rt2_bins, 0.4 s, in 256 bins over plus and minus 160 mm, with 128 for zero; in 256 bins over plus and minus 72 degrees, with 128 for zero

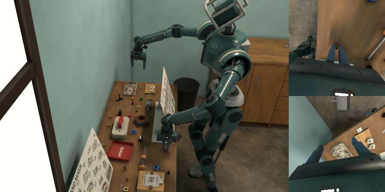R 499 -460 130, -1 -1 -100, -83 55 1, 92. L 420 330 18, 0 -1 -100, 98 -21 1, 13. Base. Camera 719 1603 1275, -11 -82 -56, -99 12 2

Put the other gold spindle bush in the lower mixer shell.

0 128 128 128 128 128 128 41 128 128 152 128 128 128 255 128 128 128
